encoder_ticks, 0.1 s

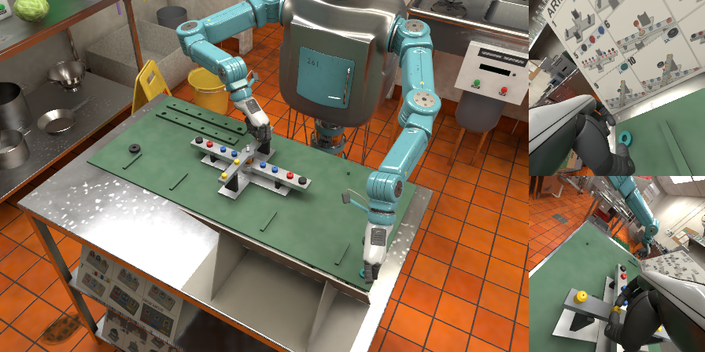R joints 84 37 -78 104 81 -58 -3, 488 -56 96, 3 1 -100, 38 93 2, 4, tips 17 34 106, 18 59 108, 7 45 63. L joints 86 27 -83 32 62 -50 36, 719 387 27, 0 0 -100, -92 -38 0, 22, tips 17 -21 106, 17 -72 107, 6 -44 75. Torso joints 308. Base. Camera 1410 473 978, -63 -34 -70, -49 87 1
2999,2471,1164,3236,2969,1385,2016,4,17,34,106,18,59,108,7,45,63,3022,2360,1104,2412,2759,1475,2453,22,17,-21,106,17,-72,107,6,-44,75,308,0,0,2048

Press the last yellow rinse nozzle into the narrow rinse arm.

2999,2471,1164,3236,2968,1385,2017,0,19,46,98,21,46,100,7,45,61,3022,2361,1104,2413,2758,1475,2454,22,17,-21,106,16,-72,107,6,-44,75,308,0,0,2048
